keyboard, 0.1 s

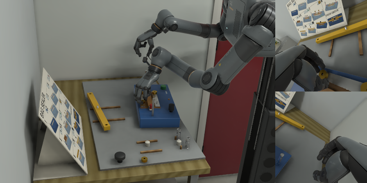R 55 631 1763, 0 100 1, -100 0 -3, 27, tips 17 25 123, 25 68 124, 6 69 124, -13 40 66. L 48 748 1459, 0 100 0, 62 0 78, 26, tips 17 -26 123, 25 -68 124, 6 -68 124, -13 -41 67. Base. Camera 840, 1 44 90, 100 -3 0

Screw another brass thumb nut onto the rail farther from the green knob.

L> e1 x7
